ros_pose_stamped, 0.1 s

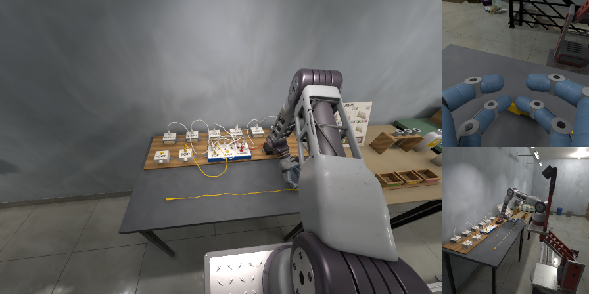R 571 -239 48, -81 -30 -50, -35 94 1, 22, tips 18 -19 131, 18 19 130, -18 7 144, -18 -13 147. Base. Head -6 45. Camera 231 182 692, 71 -7 -70, -10 -100 0
pose: {position: {x: 0.5706, y: -0.2391, z: 0.0485}, orientation: {x: 0.155, y: -0.852, z: 0.087, w: 0.493}}
gripper: {position: 0.0223}
thumb: {thumb_x: 0.0184, thumb_y: -0.0191, thumb_z: 0.1307}
index: {index_x: 0.0184, index_y: 0.0192, index_z: 0.1304}
middle: {middle_x: -0.0184, middle_y: 0.0069, middle_z: 0.1439}
ring: {ring_x: -0.0184, ring_y: -0.0127, ring_z: 0.1471}
base: {forward: 0.0000, left: 0.0000, turn_left: 0.000}
head: {pan: -0.100, tilt: 0.780}

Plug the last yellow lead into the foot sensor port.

pose: {position: {x: 0.5696, y: -0.2408, z: 0.0485}, orientation: {x: 0.083, y: -0.862, z: 0.046, w: 0.499}}
gripper: {position: 0.0224}
thumb: {thumb_x: 0.0184, thumb_y: -0.0193, thumb_z: 0.1308}
index: {index_x: 0.0184, index_y: 0.0196, index_z: 0.1305}
middle: {middle_x: -0.0184, middle_y: 0.0068, middle_z: 0.1439}
ring: {ring_x: -0.0184, ring_y: -0.0131, ring_z: 0.1467}
head: {pan: -0.101, tilt: 0.780}
